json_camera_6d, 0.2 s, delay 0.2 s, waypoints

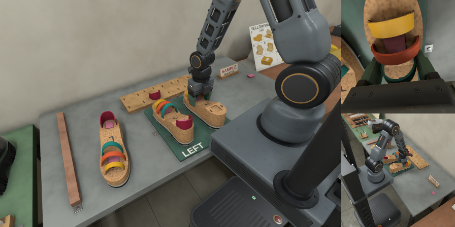R 127 -63 806, 5 75 66, 87 -36 34, 68. Base. Camera 555, -5 -75 -66
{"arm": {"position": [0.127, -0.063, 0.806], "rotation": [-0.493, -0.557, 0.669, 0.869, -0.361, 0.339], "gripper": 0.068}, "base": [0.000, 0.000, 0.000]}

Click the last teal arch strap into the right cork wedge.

{"arm": {"position": [0.127, -0.062, 0.808], "rotation": [-0.494, -0.558, 0.667, 0.868, -0.362, 0.339], "gripper": 0.083}, "base": [0.000, 0.000, -0.001]}
